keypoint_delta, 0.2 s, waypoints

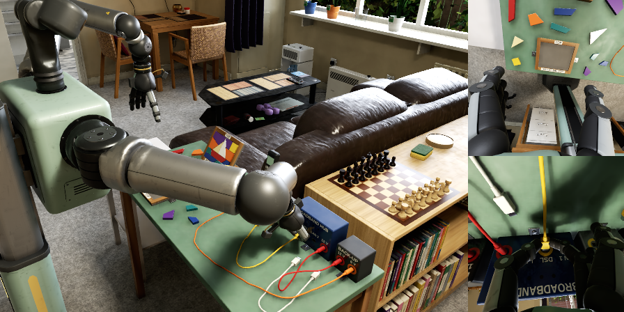R 196 806 953, 33 88 33, -63 -5 78, 9, tips 0 -15 144, 23 78 145, 0 12 146, -23 78 145. L -309 557 1327, 0 100 0, 63 0 -78, 126, tips 0 76 145, 23 -74 147, 0 -74 147, -23 -74 147. Base. Camera 857, 0 49 87, 100 0 0

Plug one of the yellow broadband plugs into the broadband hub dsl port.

R503499502495500507506500493t500531481i500500500m500456466r500500500 L500500500 B500500500
